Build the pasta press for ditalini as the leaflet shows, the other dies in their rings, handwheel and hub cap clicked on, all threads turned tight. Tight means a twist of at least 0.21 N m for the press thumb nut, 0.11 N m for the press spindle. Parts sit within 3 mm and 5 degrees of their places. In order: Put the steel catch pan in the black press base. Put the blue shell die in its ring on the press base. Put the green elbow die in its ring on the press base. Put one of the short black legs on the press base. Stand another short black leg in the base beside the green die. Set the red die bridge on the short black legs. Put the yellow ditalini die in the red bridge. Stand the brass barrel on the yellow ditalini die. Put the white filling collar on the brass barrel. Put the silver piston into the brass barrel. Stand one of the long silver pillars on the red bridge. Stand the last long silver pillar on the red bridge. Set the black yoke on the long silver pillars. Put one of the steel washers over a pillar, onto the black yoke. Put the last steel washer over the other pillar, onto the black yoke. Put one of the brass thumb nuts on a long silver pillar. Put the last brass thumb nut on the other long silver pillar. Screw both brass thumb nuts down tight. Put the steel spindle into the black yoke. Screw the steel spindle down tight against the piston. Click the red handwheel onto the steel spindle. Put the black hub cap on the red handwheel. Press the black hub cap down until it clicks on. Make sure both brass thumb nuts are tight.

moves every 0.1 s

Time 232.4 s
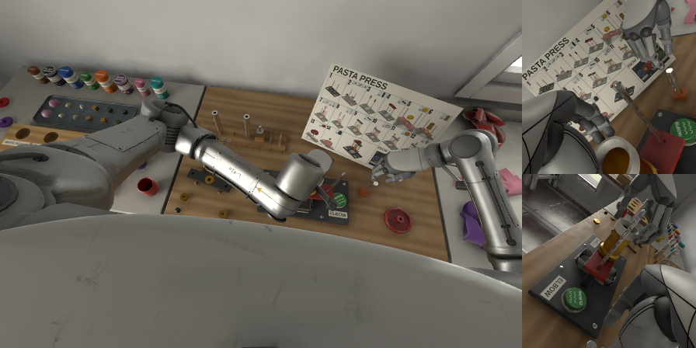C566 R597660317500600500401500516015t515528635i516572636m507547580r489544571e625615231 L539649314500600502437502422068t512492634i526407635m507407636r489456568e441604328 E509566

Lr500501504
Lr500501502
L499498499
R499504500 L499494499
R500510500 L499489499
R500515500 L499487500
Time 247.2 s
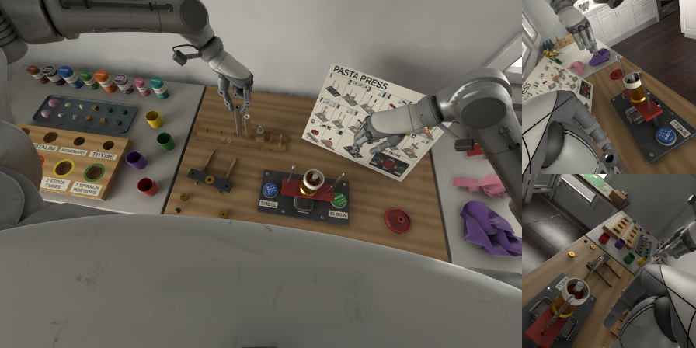C566 R571624325497600501401497516014t515530634i517572636m507547580r489544572e636600249 L484623357494598480403499523006t516464634i517433635m507452567r489453560e391548334 E509566

R525487508500519499500 L535472464499504499500t503473489
R525487508500519499500 L535473464500504499500t503473489
R525487508500518499500 L534474464500504499500t503473489
R525487508500518499500 L534475464500504500500t503473489
R525487508500519499500 L534475462499504500500t503473489e526489513
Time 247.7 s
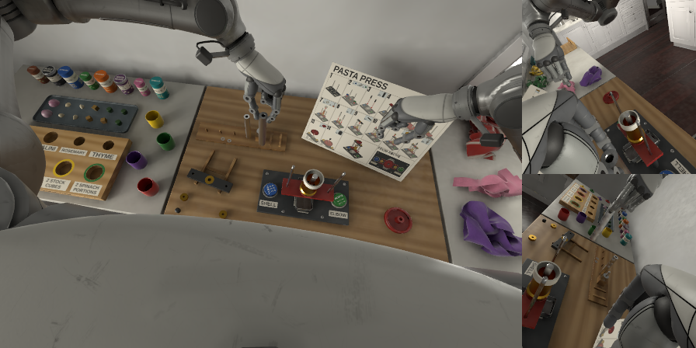C566 R585618330499600501413498549014t515530634i517572636m507547580r489544572e640596243 L503609338493598481405499531006t516464634i517433635m507452567r489453560e400541339 E509566

R524487508500519500500e502498494 L534477461499504499500t503473489e529488513
R524486508501518500500 L535482461500505499500t503473489i505527488
R524487508500518500500 L532487462500505500500t503473489
R525486509500519499500 L526491469499505499500t502473489
R524487509500519499500 L517496478499504499500t502473490
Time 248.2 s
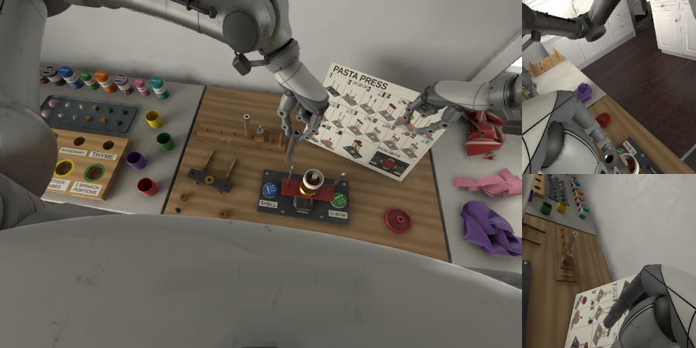C566 R599611335499600501435498576014t515530634i517572636m507547580r489544572e641594239 L520600319491598481408499539006t516464634i517434635m507452567r489453560e416537346 E509566

R522487508500518499500 L507498489t502473490
R519488507500515500500 Lt502473489
R513491504500511500500 Lt502473489
R508494502500507499500 Lt502472489i505526489
R503497500 Lt502473489
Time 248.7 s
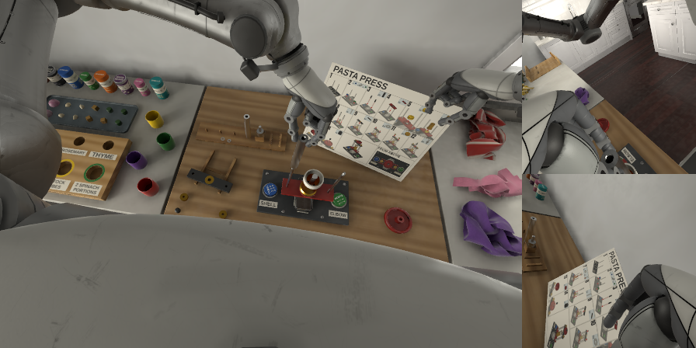C566 R609606338499600501455499589014t515530634i517572636m507547580r489544572e643592239 L523600316492598481409500541006t516465634i517434635m507452567r489453560e419537346 E509566

Lt502473489
Lt502473489
R498499499 Lt502473489
Lt502473489
Lt502473489
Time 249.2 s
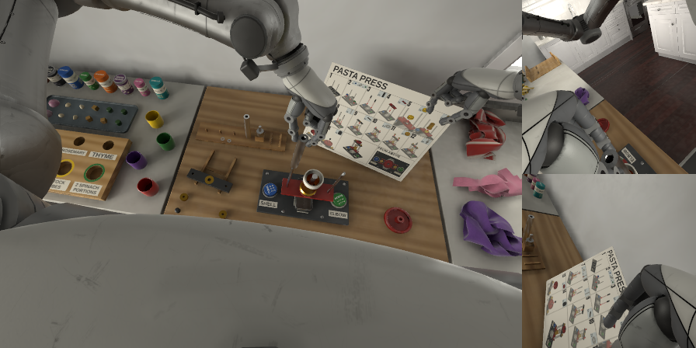C566 R609606338500600501456499590014t515530634i517572636m507547580r489544572e643592239 L523600316492598481409500541006t516465634i517434635m507452567r489453560e418537346 E509566

R497499499 L497499498t502473489
R497498499 L497500498t502473489
Lt502473489
L498499499t502473489
Lt502473489
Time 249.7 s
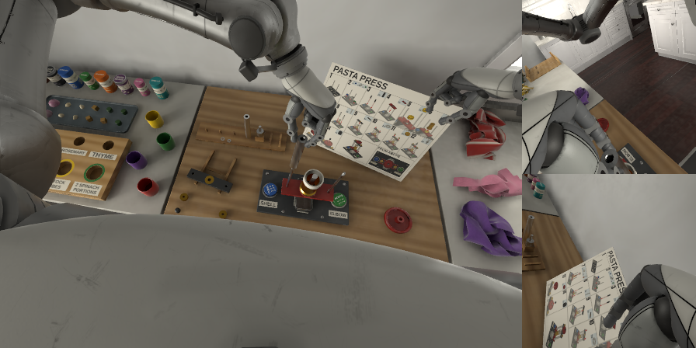C566 R608606338500600501456499590014t515530634i517572636m507547580r489544572e643592239 L522600316492598481409500541006t516465634i517434635m507452567r489453560e418537346 E509566

Lt502473489
L499501500t502473489
L498504500500500499500t502473489
L498506500500500498500t502473489
R498499499 L498508500t502473489
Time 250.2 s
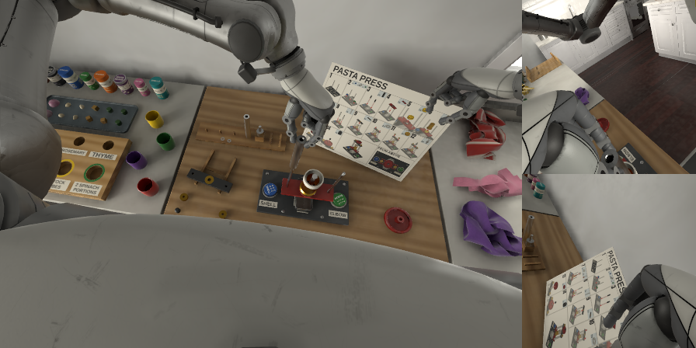C566 R608606338500600501456499590014t515530634i517572636m507547580r489544572e642592239 L522602317493598481409501541006t516465634i517434635m507452567r489453560e417539346 E509566

L498509499t502473489
L499509499t502473489
L499507499t502473489e502502501
L499504498t502473489
L498501498t502473489
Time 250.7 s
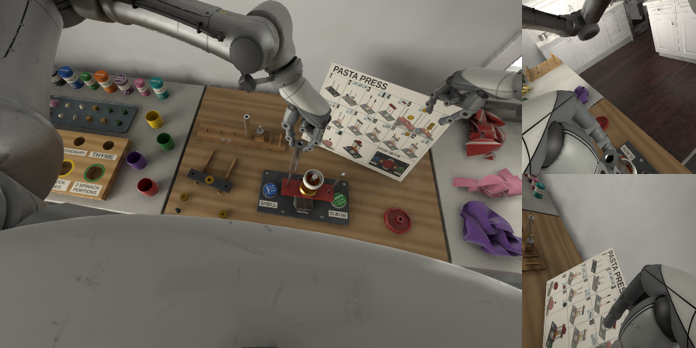C566 R608606338500600501456499590014t515530634i517572636m507547580r489544572e642592239 L522607317493598481409502541006t516465634i517434635m507452567r489453560e417541346 E509566

L498500499t502473489
Lt502473489
L499499499t502473489
Lt502473489
Lt502473489
L499500499t502473489
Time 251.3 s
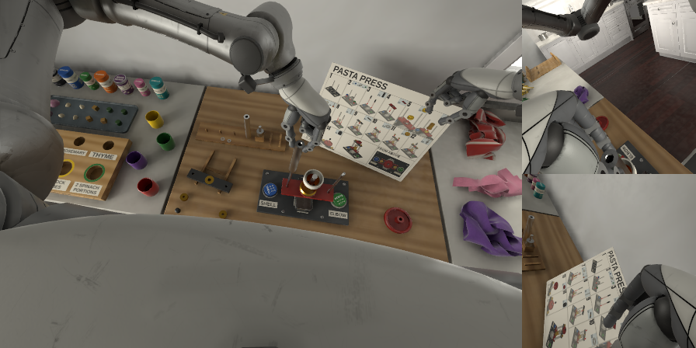C566 R608606338500600501456499590014t515530634i517572636m507547580r489544572e642592239 L522607317493598481409502541006t516465634i517434635m507452567r489453560e417541346 E509566

L498504499t502473489
L498510498t502473489
L498520498t502473489
L499528499t502473489
L499533499t502473489
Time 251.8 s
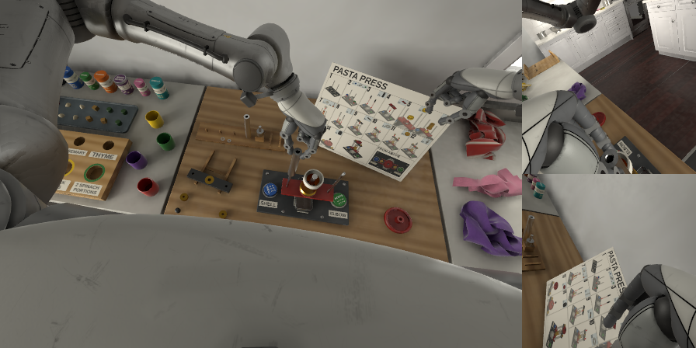C566 R608606338500600501456499590014t515530634i517572636m507547580r489544572e643592239 L522617317493598480409502541006t516465634i517434635m507452567r489453560e418547346 E509566

L498535498t502473489
L498535498t502473489
L498535499t502473489e504521498
L498533498t502473489
L498529498t502473489
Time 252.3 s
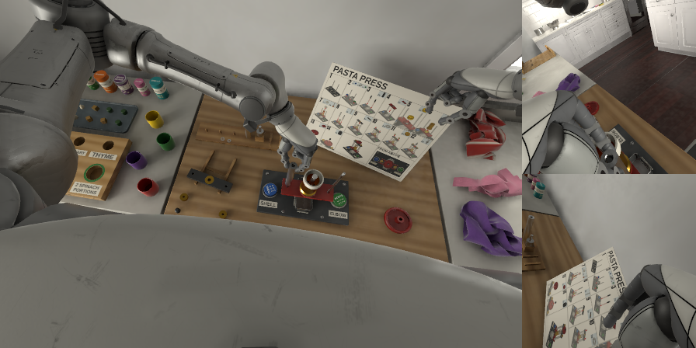C566 R608606338500600501456499590014t515530634i517572636m507547580r489544572e642592239 L521636316493598480409502541006t516464634i517434635m507452567r489453560e419559345 E509566

L498521498t502473489
L498514498t502473489i505527488
L498508498t502473489
L498504498t502473490
Lt502473490
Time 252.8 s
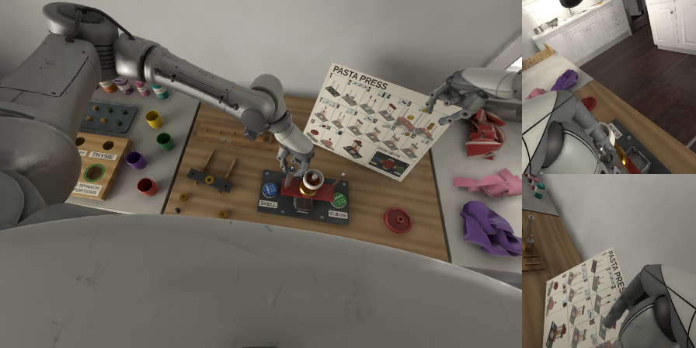C566 R608606338500600501456499590014t515530634i517572636m507547580r489544572e642592239 L521642316493598481409502541005t516465634i517434635m507452567r489453560e420565344 E509566

Lt502473490
Lt502473489
Lt502473489
Lt501481493i503519493
Lt500494499i501506499
L499498499t500501500i500499500
hold
Lt500501500
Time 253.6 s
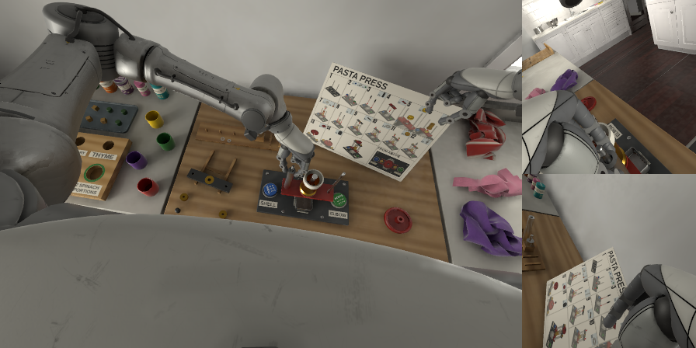C566 R608606338500600501456499590014t515530634i517572636m507547580r489544572e642592239 L521642316493598481409502541009t516467634i516432635m507452567r489453560e420565344 E509566

Li500500499
Lt500503500i500497500
Lt499508500i500493500m500500502r500502504
Lt499507499m500501508r500503507
Lt500504500i500497500m500501509r500503507
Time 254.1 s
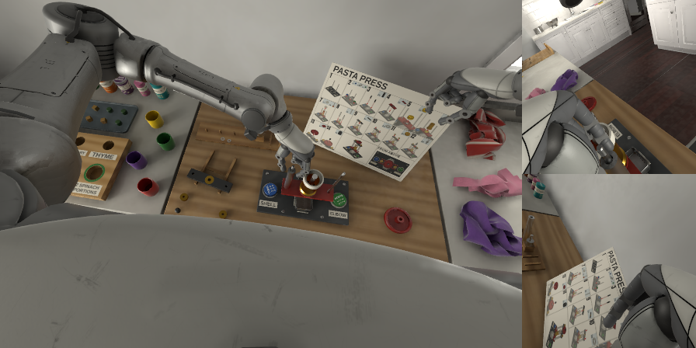C566 R608606338500600501456499590014t515530634i517572636m507547580r489544572e642592239 L522642317493598481409502541019t515474634i516425635m507453572r489456565e420565344 E509566

Lm500501508r500501506
L498496499m500500502r500500505
L498491499t500499500m500500502
L499483499m500500502
L499475498t500501500i500499500
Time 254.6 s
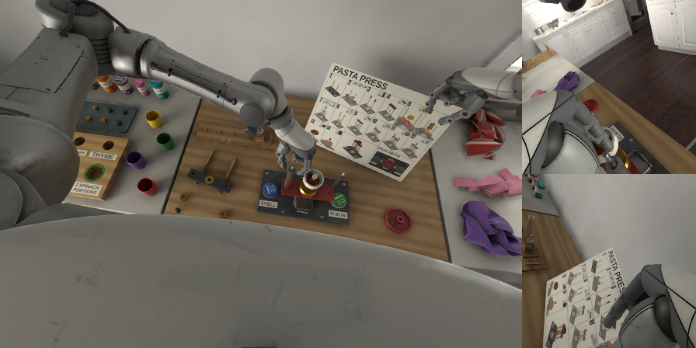C566 R608606338500600501456499590014t515530634i517572636m507547580r489544572e643592239 L521637317493598481409502541018t515474634i517425635m507453578r489457571e420562344 E509566

L498473505500499500500t500501500m499500502
L497477517501498499500
L490489529502497499500m500500501
L482501539504495499500e484493496
L477509544505494499500e482495495
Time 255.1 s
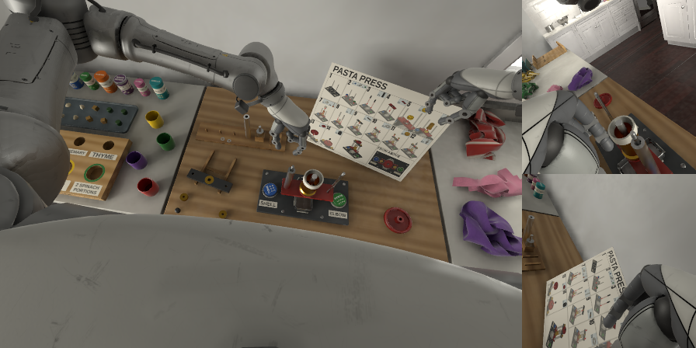C566 R608606339500600501456499590014t515530634i517572636m507547580r489544572e642592239 L517631331496599485406501535019t514474634i517424635m507453580r489457571e414556344 E509566

L475513544505494499500
L474515542505494499500
L474516541505494499500
L473517540505494499500
L473518539505494499500
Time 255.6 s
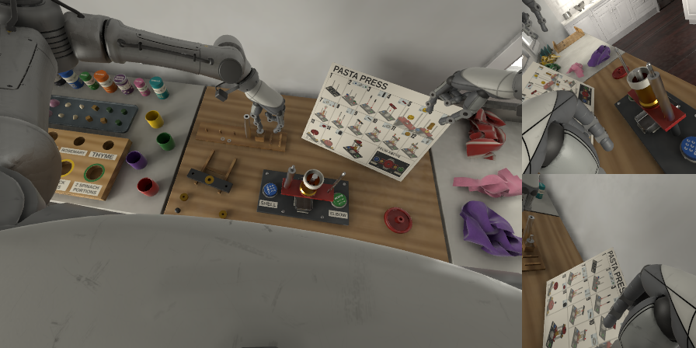C566 R608606338500600501456499590014t515530634i517572636m507547580r489544572e643592239 L504640354499600493403501525019t514474634i517424635m507453580r489457571e404557340 E509566

L472518540505495500500
L471517539504495500500e493508495
L471516538504496500500e495507496
L472515535504496500500e497508497
L477511528503497500500e498508497
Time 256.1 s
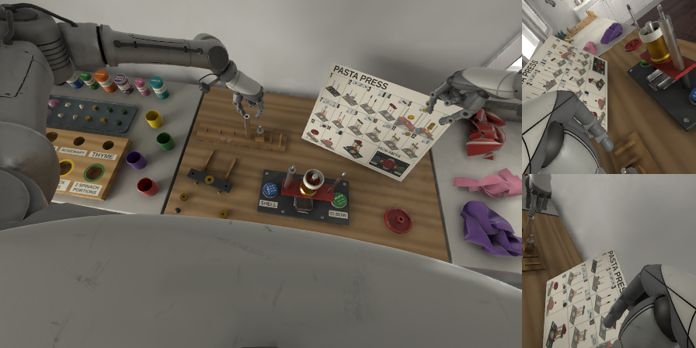C566 R608606338500600501456499590014t515530634i517572636m507547580r489544572e643592239 L489649375500600499401500517019t514474634i517424635m507453580r489457571e400561337 E509566

L484507518e501506499
L491503509501499500500
L497501503
hold
hold
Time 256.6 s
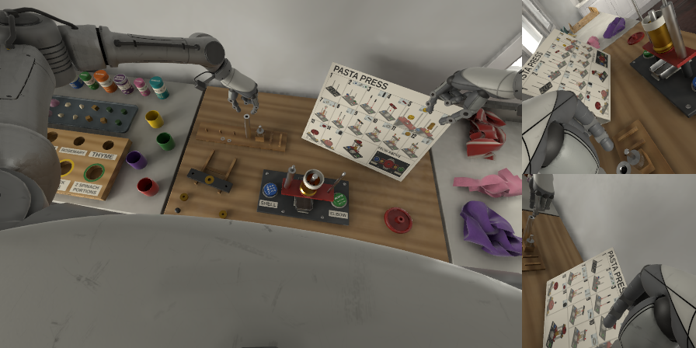C566 R608606338500600501456499590014t515530634i517572636m507547580r489544572e643592239 L486650379500600500401500515019t514474634i517424635m507453580r489457571e399563337 E509566

hold
hold
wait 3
L500505499
L501512499
L501517499
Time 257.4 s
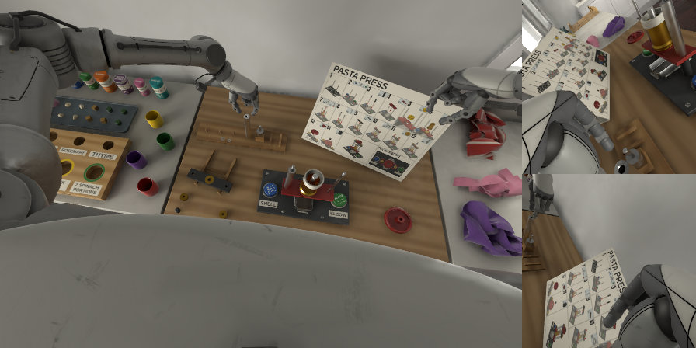C566 R608606338500600501456499590014t515530634i517572636m507547580r489544572e643592239 L487653379500600500401500516019t514474634i517424635m507453580r489457571e400565337 E509566

L500518499
L499514499
L499508499t500498500i499501500
L499505498t501495500i500504500
L499503498
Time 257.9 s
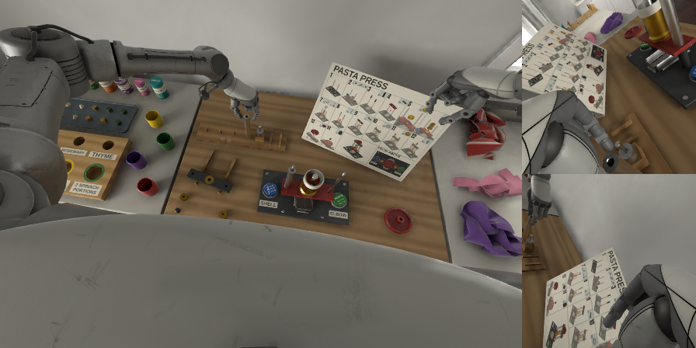C566 R608606338500600501456499590014t515530634i517572636m507547580r489544572e643592239 L487660379500600500401500515017t515472634i516425635m507453580r489457571e402569336 E509566

L499501499t501496500i500505500
Lt501496500i500505500
Li500505500
Lt500496500i500505500
Lt500501500i500505500
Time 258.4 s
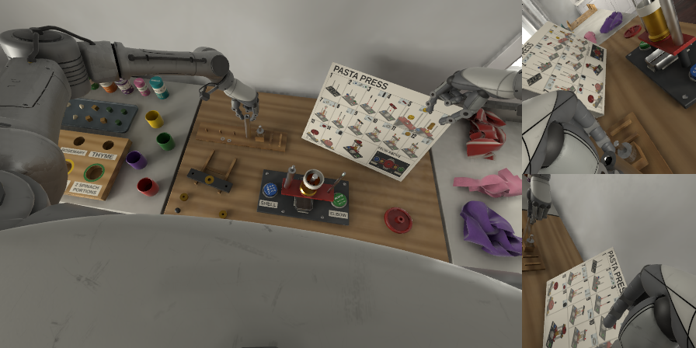C566 R608606338500600501456499590014t515530634i517572636m507547580r489544572e643592239 L487660379500600500401500515009t516467634i517431636m507453580r489457571e402570336 E509566

Lt500492498i501509498m500500499r500500499
L499498499t502482494i503516494m500500497r500500497
L499495499t503473490i504522490m500500496
L499489499t503474490r500500497
L499480499t502477492i503520492m500500497r500500497
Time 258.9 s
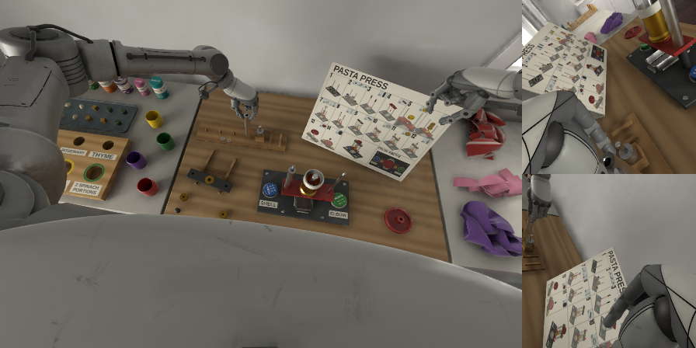C566 R608606338500600501456499590014t515530634i517572636m507547580r489544572e643592239 L487658379500600500401500516004t516465633i517435635m507453576r489457568e402568336 E509566

L500472498t501487497i502511497m500500497r500500497e496482503
L501465496t501487497m500500497r500500497e495477503
L504461492t501484495i502515495m500500497r500499497
L512462482t501482494i503519493m500500497r500499497
L519467471t502479493i504521492m500500497r500499497
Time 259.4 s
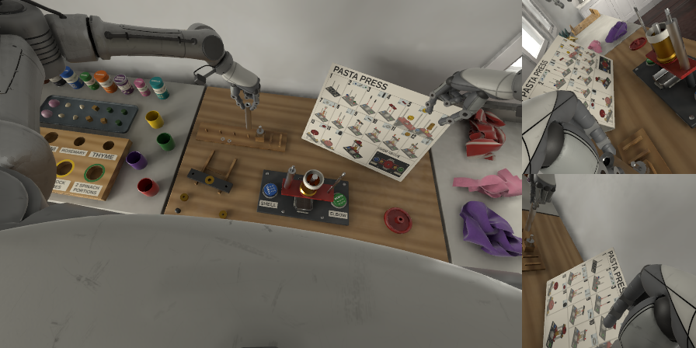C566 R608606338500600501456499590014t515530634i517572636m507547580r489544572e643592239 L489641375500600500401500515004t516464634i517434635m507453572r489456563e398557337 E509566

L523469465t502476491i504524490m500500497r500499498
L525470463t502474490i504526489m500499497
L526472463t503474490r500498499e506484505
L527473463t502474490e509487506
L529474463t503474489m500499499e512491507
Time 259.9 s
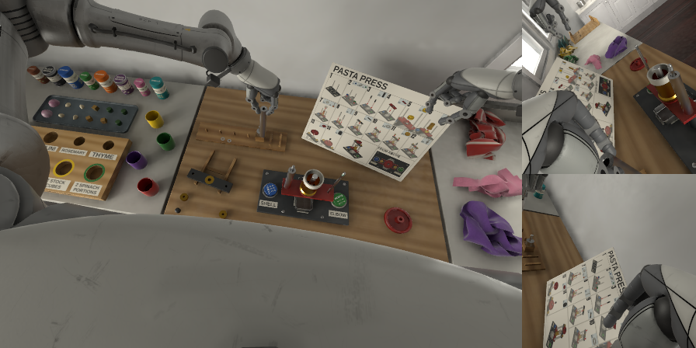C566 R608606338500600501456499590014t515530634i517572636m507547580r489544572e643592239 L503626357500600500401500515004t516464634i517435635m507452568r489453560e399548339 E509566

L531474464t502474489e518493509
L533475465t502474489
L534476465t502475490
L535478465t502475490
L535479466t502475490
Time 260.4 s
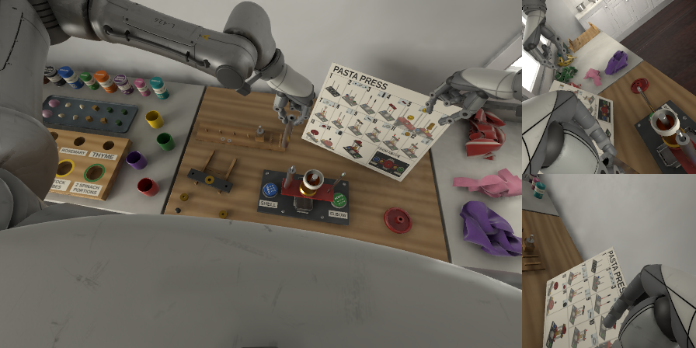C566 R608606338500600501456499590014t515530634i517572636m507547580r489544572e643592239 L521613338500600500401500515004t516463633i517435635m507451567r489453560e410546344 E509566

L536480467t502475490
L537481468t502475490
L538481467t502475490
L538482467t502475490
L538485468t502475490
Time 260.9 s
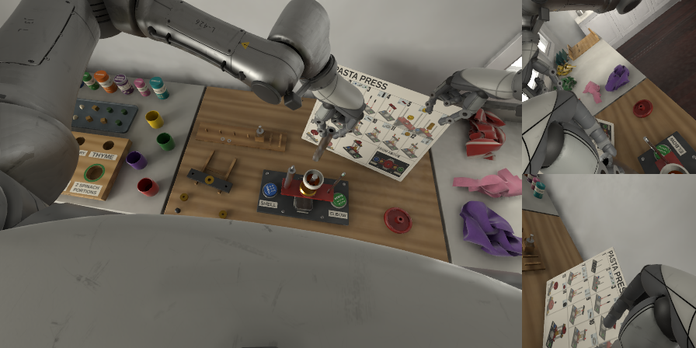C566 R608606338500600501456499590014t515530634i517572636m507547580r489544572e642592239 L542603321500600500401500515004t516463633i517435635m507451567r489453560e432547349 E509566

L538489470t502475490
L531493476t502475490
L521495483t502475490
L509497491t502475490
Lt502475490
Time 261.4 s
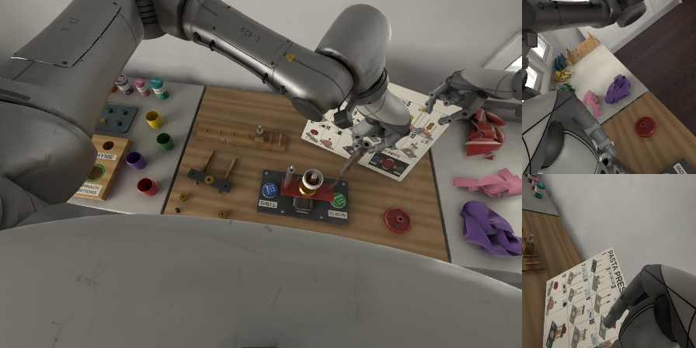C566 R608606339500600501456499590014t515530634i517572636m507547580r489544572e642592240 L556600311499600500401500515003t516463633i517435635m507451567r489453560e449547349 E509566

Lt502475490
Lt502475490
L499500498t502475490
L500501498501500499500t502475490
L499503498t502475490
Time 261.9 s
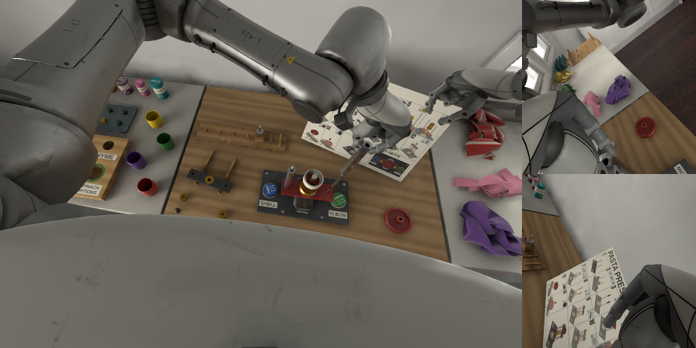C566 R608606338500600501456499590014t515530634i517572636m507547580r489544572e642592239 L556601311500600500401500515003t516463633i517436635m507451567r489453560e449548349 E509566

L498505497501500498500t502475490
L498507497501500497500t502475490e499509499
L498509497t502475490
L499509498t502475490
L499508499t502475490
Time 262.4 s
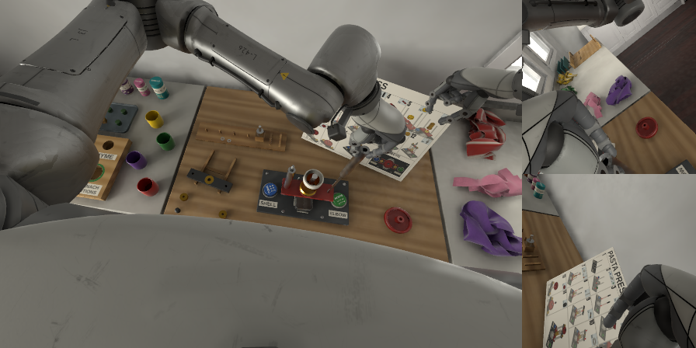C566 R608606338500600501456499590014t515530634i517572636m507547580r489544572e642592240 L557605310503600501401503515003t516463633i517436635m507451567r489453560e449552349 E509566

L499508499t502475490
L498505499t502475490
L498503499t502475490
Lt502475490
Lt502475490
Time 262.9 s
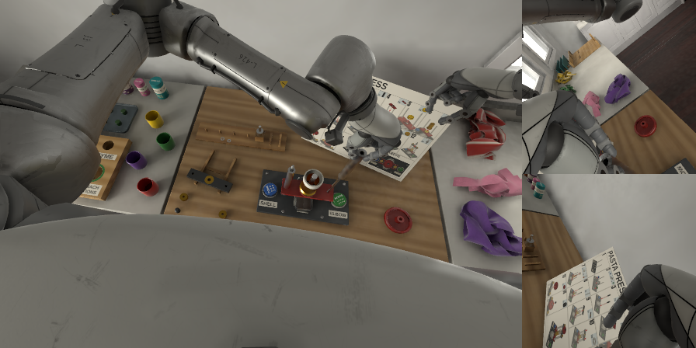C566 R608606338500600501456499590014t515530634i517572636m507547580r489544572e642592240 L556608310503600501401503515003t516463633i517436635m507451567r489453560e449555349 E509566

Lt502475490
Lt502475490
L499499499t502475490
L499503499t502475490
L498509499t502475490
L498519499t502475490
L499527499t502475490
